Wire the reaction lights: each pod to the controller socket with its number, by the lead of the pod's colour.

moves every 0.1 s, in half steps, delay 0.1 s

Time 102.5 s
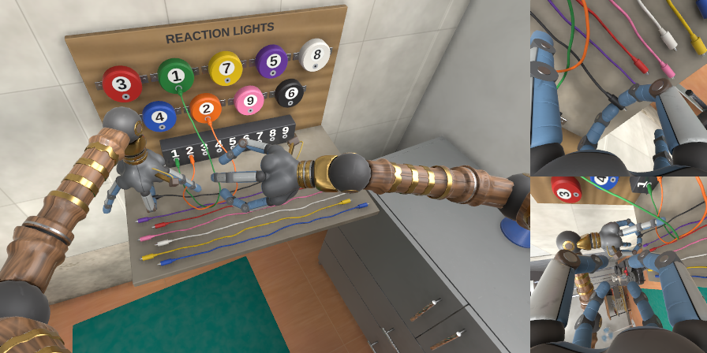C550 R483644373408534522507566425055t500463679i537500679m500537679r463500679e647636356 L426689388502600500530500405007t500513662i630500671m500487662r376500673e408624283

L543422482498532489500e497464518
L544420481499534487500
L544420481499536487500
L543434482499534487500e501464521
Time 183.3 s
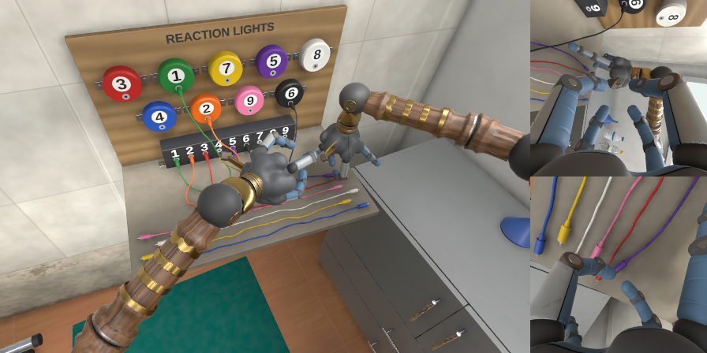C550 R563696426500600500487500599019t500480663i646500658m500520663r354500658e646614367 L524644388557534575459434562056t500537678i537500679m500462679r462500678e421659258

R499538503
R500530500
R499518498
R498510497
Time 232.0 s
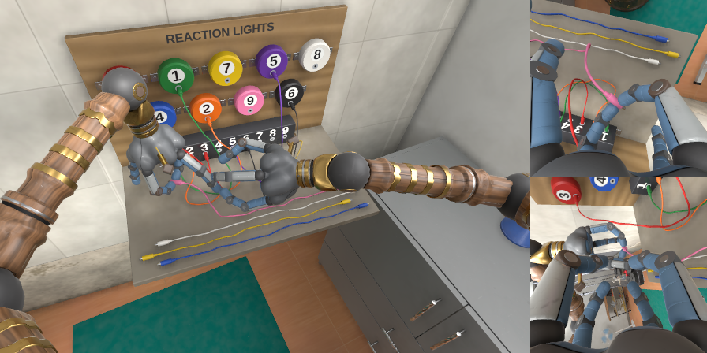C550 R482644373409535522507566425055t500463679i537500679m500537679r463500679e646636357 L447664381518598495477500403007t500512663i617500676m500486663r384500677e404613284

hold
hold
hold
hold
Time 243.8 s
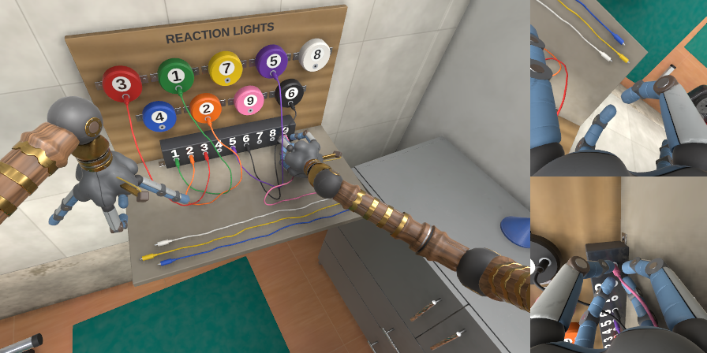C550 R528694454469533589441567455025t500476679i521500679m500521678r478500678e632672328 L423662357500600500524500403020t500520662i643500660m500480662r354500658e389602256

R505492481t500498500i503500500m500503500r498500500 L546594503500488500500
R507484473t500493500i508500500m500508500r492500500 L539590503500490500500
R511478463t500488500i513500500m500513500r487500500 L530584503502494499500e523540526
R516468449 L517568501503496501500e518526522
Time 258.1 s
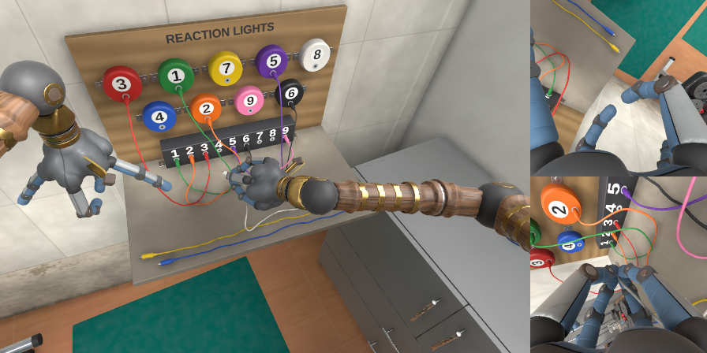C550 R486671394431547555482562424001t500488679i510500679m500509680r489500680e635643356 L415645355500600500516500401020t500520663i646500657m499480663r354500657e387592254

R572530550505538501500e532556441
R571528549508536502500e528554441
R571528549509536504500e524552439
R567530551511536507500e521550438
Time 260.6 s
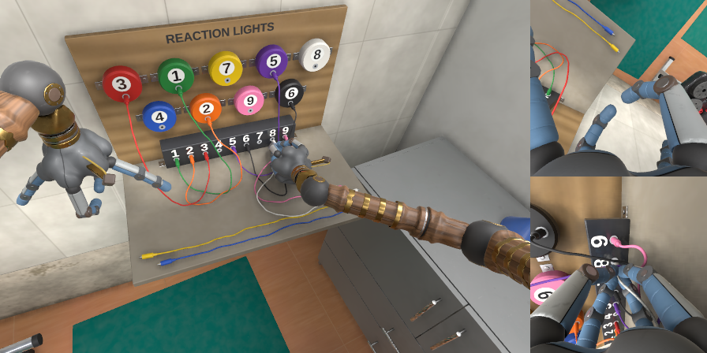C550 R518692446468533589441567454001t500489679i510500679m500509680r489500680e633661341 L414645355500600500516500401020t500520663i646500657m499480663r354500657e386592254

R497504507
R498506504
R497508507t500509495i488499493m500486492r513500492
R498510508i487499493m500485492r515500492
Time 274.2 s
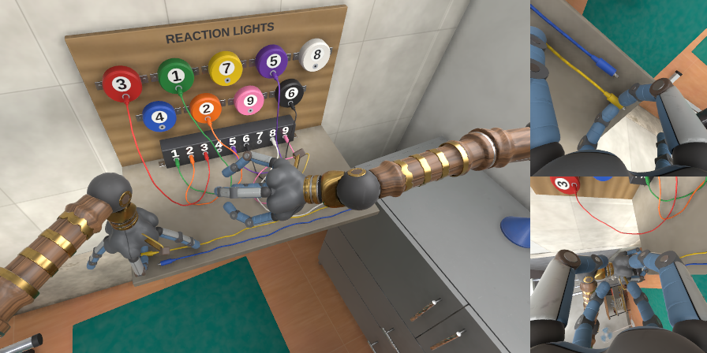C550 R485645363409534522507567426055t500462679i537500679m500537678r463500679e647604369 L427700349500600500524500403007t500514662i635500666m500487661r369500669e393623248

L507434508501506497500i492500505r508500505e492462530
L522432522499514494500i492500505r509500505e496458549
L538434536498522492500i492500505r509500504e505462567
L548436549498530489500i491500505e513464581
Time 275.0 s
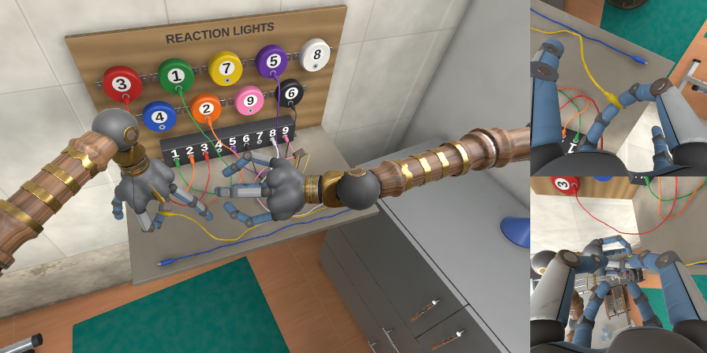C550 R485645364409534522507567426055t500462679i537500679m500537678r463500679e647604369 L443672365513599497491498400007t500514662i618500676m500487661r384500676e394609266

L535458535503522489500
L519476521503512493500
L509492507501506497500
L500498500
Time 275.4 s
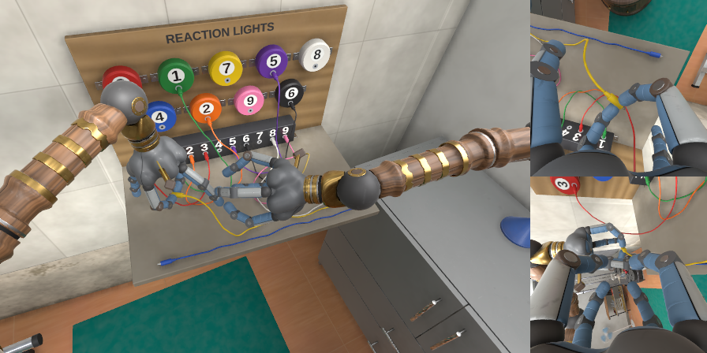C550 R485645363409534522507567426055t500462679i537500679m500537678r463500679e647604369 L450664372518598496477500403007t500514662i616500677m500487661r384500677e397606276

hold
L498502497502498499500
hold
R495502499
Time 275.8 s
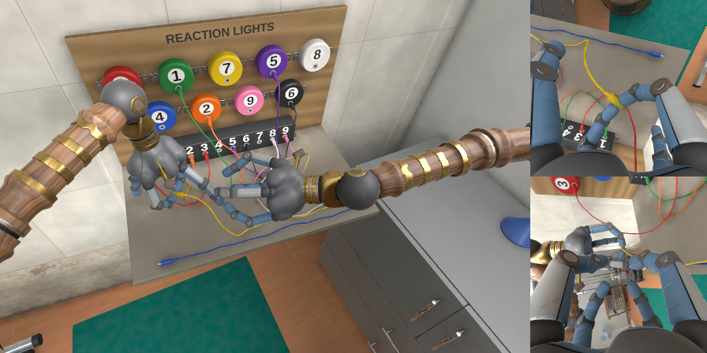C550 R485645363409534522507567426055t500462679i537500679m500537678r463500679e647604369 L450663372519598496477500403007t500514662i616500677m500487661r384500677e397606276

R482506501 L499500498
R465510504t500503500i497500500m500498501r503500500
R438518509t500509500i491500500m500493501r508500500
R419526513499500498500t500512500i488500500m500488500r512500500
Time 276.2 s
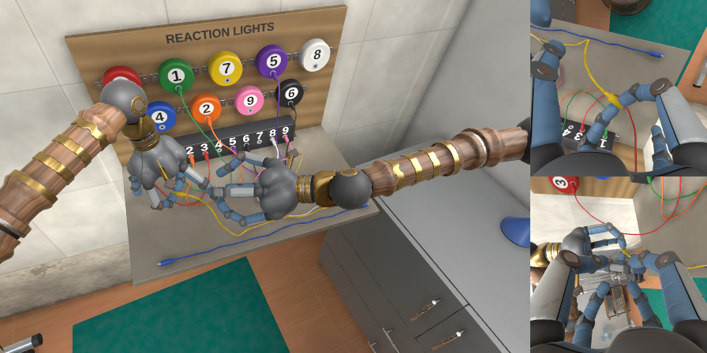C550 R482646364409534522507567426054t500463679i537500679m500537679r463500679e643605370 L450663372519598496477501403007t500514662i616500677m500487661r384500677e397606276

R418530514t500506500i494500500m500494500r506500500
R427530513t500504498i493500497m500493497r507500497
R445534509t500503500i497500500m500497500r503500500
R466536506t500502499i498500499m500498499r502500499
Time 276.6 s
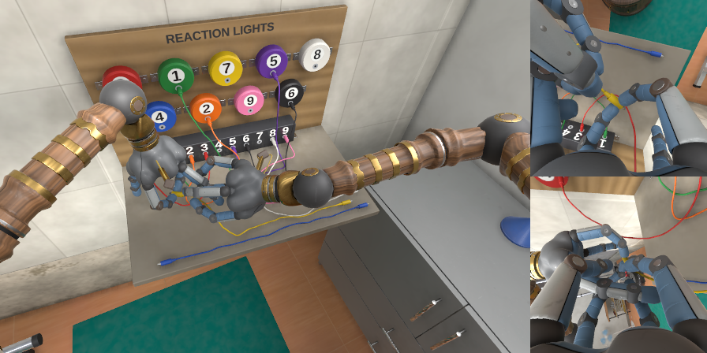C550 R463652368409535522507566425033t500474678i526500678m500527678r474500678e626609373 L450664372519598496477501403007t500514662i616500677m500487661r384500677e397606276

R480532502t500504499i495500498m500495498r505500498
R486528499t500502500i499500500m500499500r501500500
R490520499t500501500i499500500m500499500r501500500
R495512499t500502499i496500499m500496499r504500499
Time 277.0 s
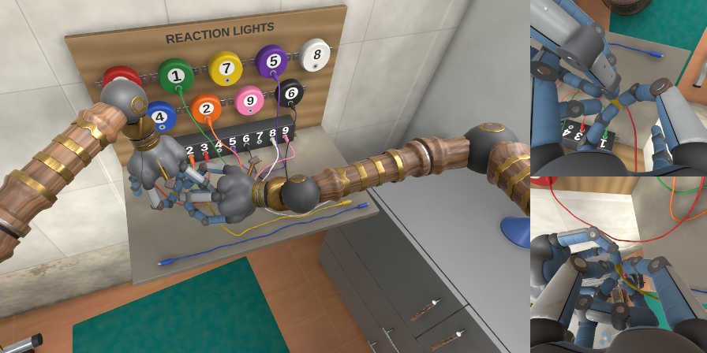C550 R459658369409535522507566425027t500477678i523500677m500523677r477500677e621615372 L451663372519598496477501403007t500514662i616500677m500487661r384500677e397606276

Rt500500501i500500501m500500501r500500501
Rt500500501i500499500m500499500r499500500
Rt500503499i496500498m500496498r503500498
Rt500504500i497500501m500497501r503500501
R496500498t500504501i498500502r501500502
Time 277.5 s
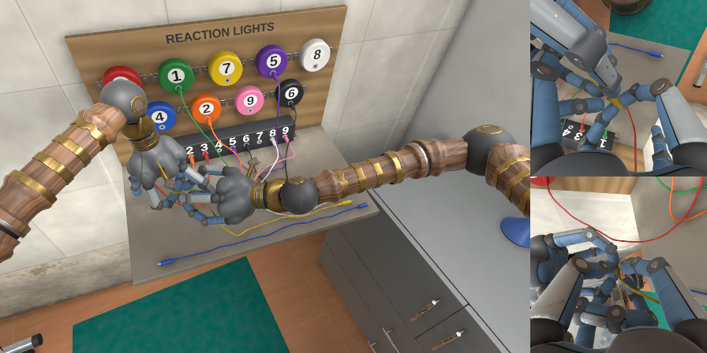C550 R459660369409535522507566425022t500479678i520500677m500521677r479500677e621616372 L450663372519598496477501403007t500514662i616500677m500487661r384500677e397606276

Rt500503501i499500502m500499502r501500502
Rt500504500i496500500m500496500r504500500
Rt500505500i495500500m500495500r505500500
Rt500505500i495500500m500495500r505500500
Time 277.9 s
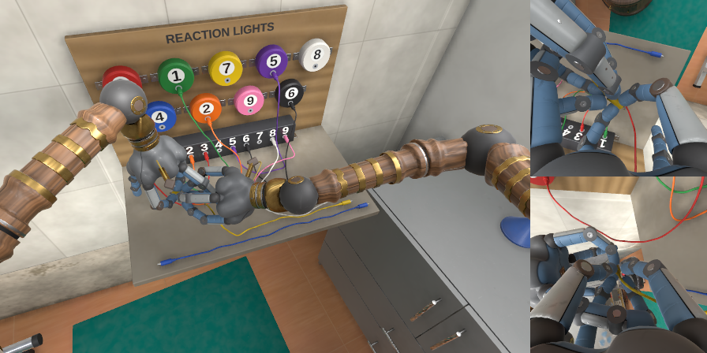C550 R459660369409535522507566425015t500484679i518500679m500518679r481500679e620616372 L450663372519598496477501403007t500514662i616500677m500487661r384500677e397606276

Rt500505500i495500500m500495500r505500500
Rt500505500i494500500m500494500r505500500
Rt500502500i494500500m500494500r505500500
Rt500500499i496500499m500494499r506500499
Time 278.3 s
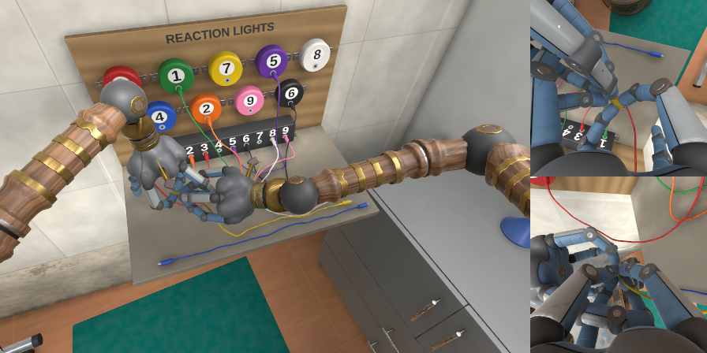C550 R459660369409535522507566425004t500489680i513500680m500513680r486500680e620616372 L450663372519598496477501403007t500514662i616500677m500487661r384500677e397606276

R498502497i499500499m500498499r507500499
Rt500500499r508500499
Rt500503498i494501497m500495497r504500497
Rt500506497i489500494m500490495r508500494
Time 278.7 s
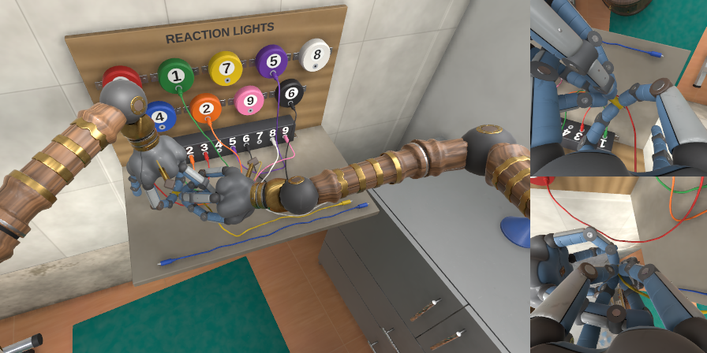C550 R459660369409535522507566425005t500487679i513500680m500512680r490500680e620616372 L450663372519598496477501403007t500514662i616500677m500487661r384500677e397606276

Rt500507496i487500493m500488494r508500493
Rt500507497
Rt500506497i488501494
R496502498r508500496
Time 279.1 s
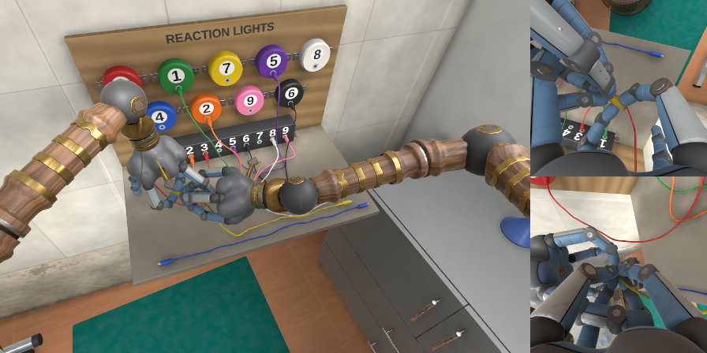C550 R459660369409535522507566425001t500489679i512499680m499510679r491500678e620616372 L450663372519598496477501403007t500514662i616500677m500487661r384500677e397606276

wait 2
Rt500507497i487501493m501489494r509500495
Rt500508496i486501492m501488493r511500494
Rt500509495i484501491m501486492r512500493
R496502498
Lt500495497i499500500m500508495
Lt500498499i499500500m500503498
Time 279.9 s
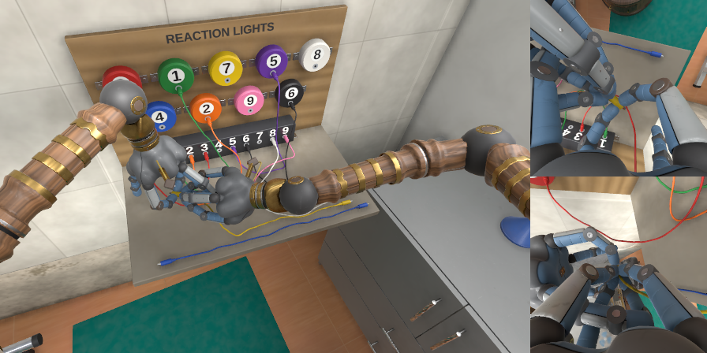C550 R459660369409535522507566425001t500489679i512499680m500510679r491500678e620616372 L450663372519598496477501403007t500514662i616500677m499487661r384500677e397606276

Lt500501500i501500500m500499500
Li501500500
Lt500502499m500498499
Rt500506497i488501494m501490495r508500496 Lt500502499m500498499
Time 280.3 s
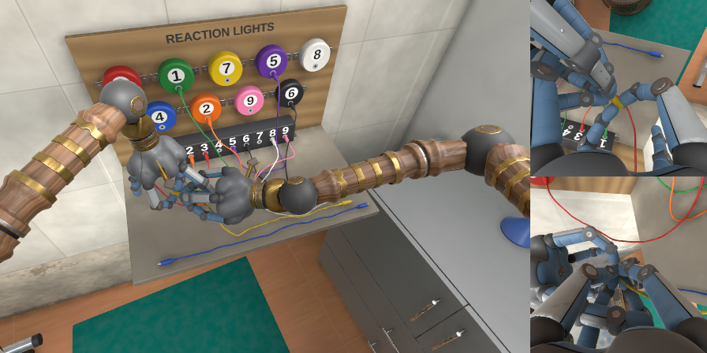C550 R458660369409535522507566425001t500489679i512499680m499510679r491500678e620617372 L450663372519598496477501403010t500515662i617500677m499486662r384500677e397606276

Lt500503500m500497500
Lt500502500
L496502498i512500494m501497501r487500494
L490498499t500501501i519500489r481500489
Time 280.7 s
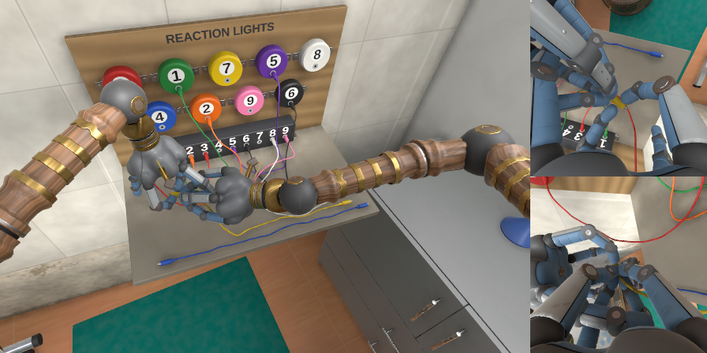C550 R458660369409535522507566425001t500489679i512499680m499510680r491500679e620617372 L450663372519598496477501403016t500518662i617500677m499483661r384500677e397606276

L479492501t500501501i522500486r482500489
L465476504i516500489m500499501r486500490
L451458508t500501500i511500491r487500490e501458521
L442440509i506500495
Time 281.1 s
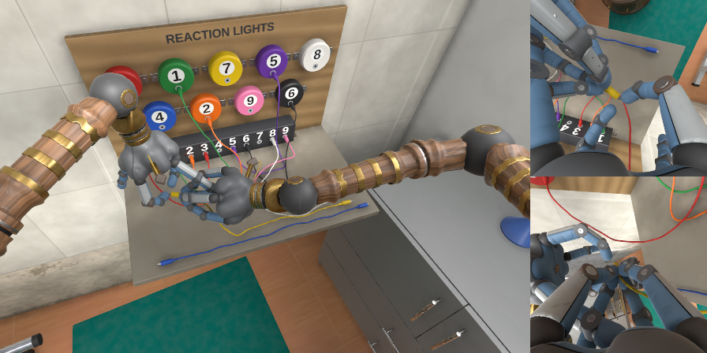C550 R458660369409535522507566425001t500489679i512499680m499510680r491500679e620617372 L445659373519598496477501403019t500519663i641500662m500481662r362500664e397604276

R502502499 L439432504499498503500i504500497r494500495
R510504506499504498500 L441446486499490505500
R524508513497512495500 L443464471499482510500
R543516526497520490500 L445484454498474513500e483470471
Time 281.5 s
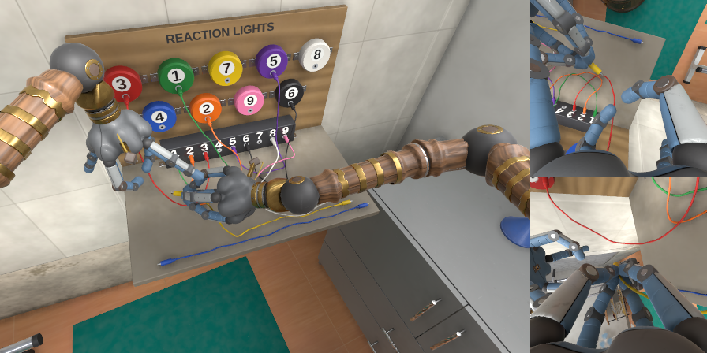C550 R460660370409535523506566425001t500489679i512499680m499510680r491500679e621616372 L434648373517598496480500402020t500520663i646500658m500481663r355500658e394596274

R555522534495528487500e548506490 L443496443500470516500i502500498
R564524541496534489500t500507496i487501493m501489494r509500495e552516485 L443500439500468516500
R567524542497534490500t500508496i486501492m501488493r510500494e550520482 L448502440501470513500
R567526546498536492500t500509495i484501491m501486492r512500493 L458504453500476512500
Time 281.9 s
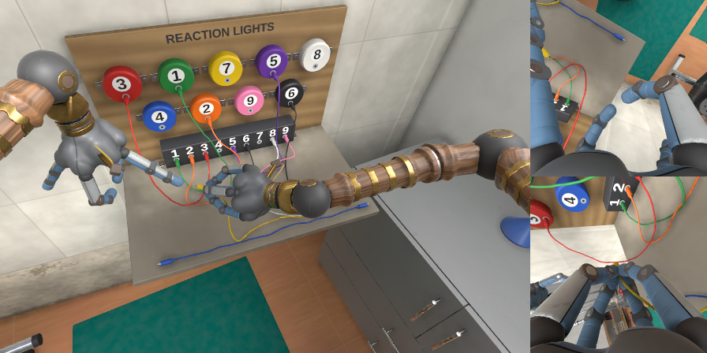C550 R474665380420543541494563422001t500489679i512499680m499510680r491500679e627618371 L420645361505600499505499400020t500520663i644500659m500481663r355500658e389591262

R566528544499538494500 L469502467501482509500
R566528544501538495500 L483502482500490504500
R568526543502538496500 L493502492
R568526543504538500500
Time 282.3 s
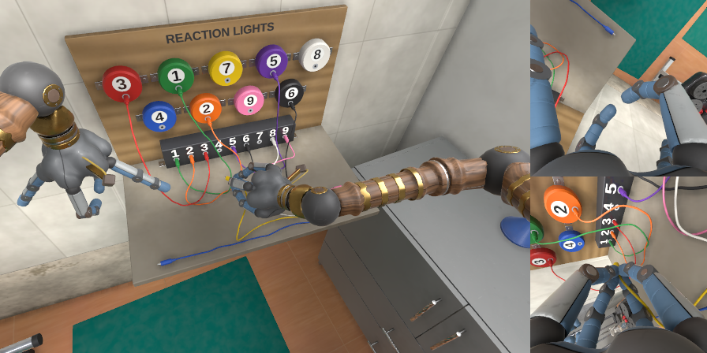C550 R487670389433547558479563425001t500489679i512499680m499510680r491500679e633625366 L414645355500600500517500401020t500520663i644500659m500481663r355500658e386591253

R566526544507536503500
R566528544510536506500
R566528544512536505500
R562528545513534506500
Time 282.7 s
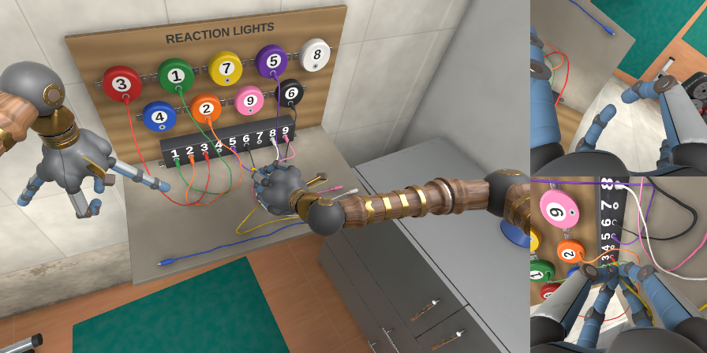C550 R505676401453542577456565438001t500489679i512499680m499510680r491500679e638636359 L414645355500600500516500401020t500520663i644500659m500481663r355500658e386591254

R553530550512530509500
R529532557509522507500
R505534567507514503500t500508496i486501492m501488493r510500494
R483536573t500508495i484501491m501486492r511500493e484500507
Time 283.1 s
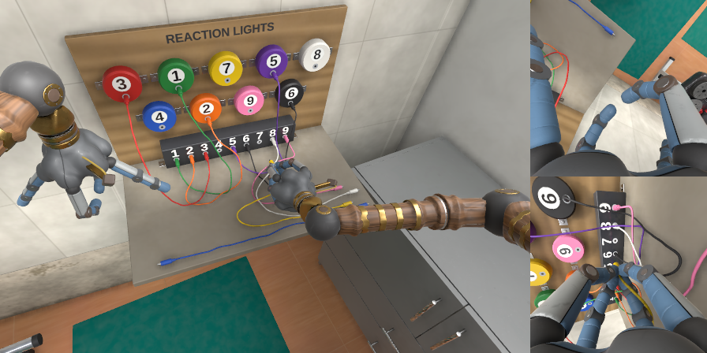C550 R515682414467534588442566452001t500489679i512499680m499510680r491500679e640645352 L414645355500600500516500401020t500520663i644500659m500481663r355500658e386591254

R472536577t500509495r512500493e478492513
R469532577e476490514
R470528571e475490513
R476520558e479490512
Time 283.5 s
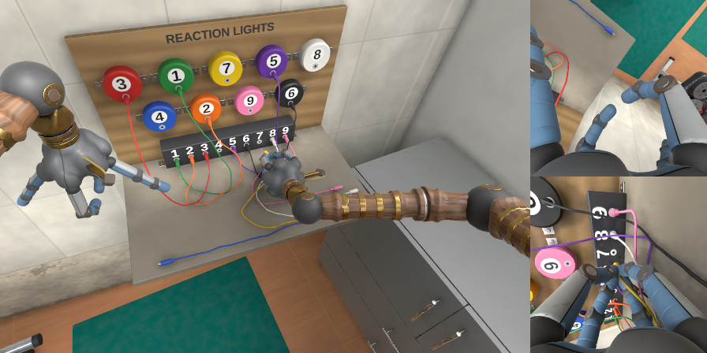C550 R510690432468533589441567454001t500489679i512499680m499510680r491500679e632645355 L414645355500600500516500401020t500520663i644500659m500481663r355500658e386591254

R480510545e487490510
R486502527e497492507
R491500512e504496502
Rt500508496i486501492m501488493r510500494e509498499
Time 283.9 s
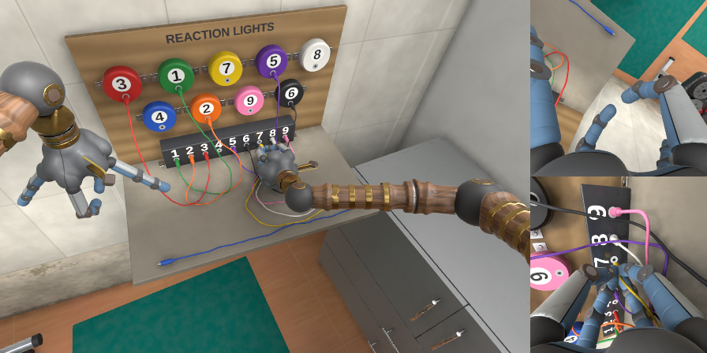C550 R507692440468533589441567454001t500489679i512499680m499510680r491500679e626644358 L414645355500600500516500401020t500520663i644500659m500481663r355500658e386591254

R499500498t500506496i487501493m501489494r508500495
hold
R499500498
Rr509500495
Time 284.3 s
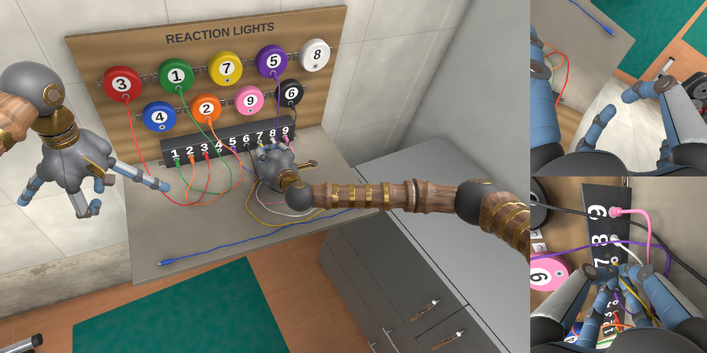C550 R506692441468533589442567454001t500489679i512499680m499510680r491500679e626643358 L414645355500600500516500401020t500520663i644500659m500481663r355500658e386591253

R498500501
R498500504
R499502505501502502500
R498502508
